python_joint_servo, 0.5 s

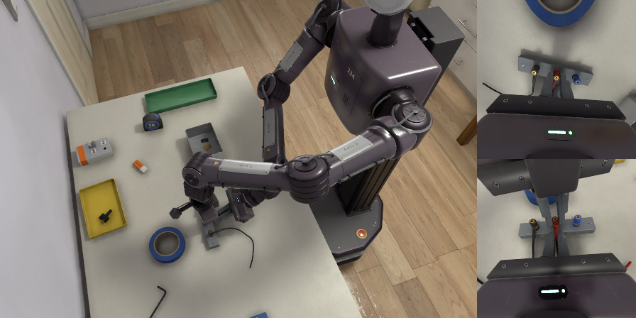R joints 44 -7 -86 66 31 -68 -125, 577 166 28, 82 3 -57, 4 -100 0, 5. L joints 92 17 -112 56 -73 13 -39, 613 167 48, 0 0 -100, 20 -98 0, 13. Torso joints 707. Base. Camera 628 682 1199, -13 -52 -85, -96 28 -2
right.servo_j([0.770, -0.126, -1.507, 1.150, 0.547, -1.180, -2.176])
right.gripper.move(0.005)
left.servo_j([1.605, 0.300, -1.961, 0.969, -1.270, 0.233, -0.672])
left.gripper.move(0.013)
torso.move(0.707)
base.move(0.000, 0.000, 0.000)

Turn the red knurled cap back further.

right.servo_j([0.771, -0.126, -1.503, 1.155, 0.549, -1.183, -2.182])
right.gripper.move(0.000)
left.servo_j([1.599, 0.301, -1.939, 0.959, -1.288, 0.224, 0.409])
left.gripper.move(0.000)
torso.move(0.704)
